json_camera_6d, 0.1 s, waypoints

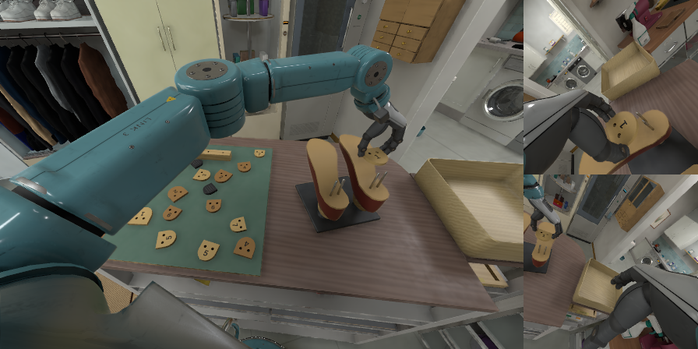R 500 28 128, 0 71 70, 45 -63 64, 96, tips 15 -12 123, 21 106 124, 4 106 125. L 293 -63 494, 0 71 70, -97 16 -17, 53, tips 15 -11 124, 24 -80 125, 7 -80 125. Base. Head 27 45. Camera 512, 0 -71 -70
{"right": {"position": [0.500, 0.028, 0.128], "rotation": [-0.894, -0.315, 0.319, 0.448, -0.627, 0.637], "gripper": 0.096, "thumb": [0.015, -0.012, 0.123], "index": [0.021, 0.106, 0.124], "middle": [0.004, 0.106, 0.125]}, "left": {"position": [0.293, -0.063, 0.494], "rotation": [0.230, 0.685, -0.692, -0.973, 0.159, -0.165], "gripper": 0.053, "thumb": [0.015, -0.011, 0.124], "index": [0.024, -0.080, 0.125], "middle": [0.007, -0.080, 0.125]}, "base": [0.000, 0.000, 0.000], "head": [0.463, 0.778]}

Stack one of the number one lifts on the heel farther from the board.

{"right": {"position": [0.501, 0.028, 0.128], "rotation": [-0.894, -0.315, 0.319, 0.448, -0.627, 0.637], "gripper": 0.096, "thumb": [0.015, -0.012, 0.123], "index": [0.021, 0.106, 0.124], "middle": [0.004, 0.106, 0.125]}, "left": {"position": [0.297, -0.059, 0.489], "rotation": [0.242, 0.680, -0.692, -0.970, 0.172, -0.171], "gripper": 0.039, "thumb": [0.016, -0.022, 0.123], "index": [0.024, -0.075, 0.125], "middle": [0.007, -0.074, 0.124]}, "base": [0.000, 0.000, 0.000], "head": [0.461, 0.777]}
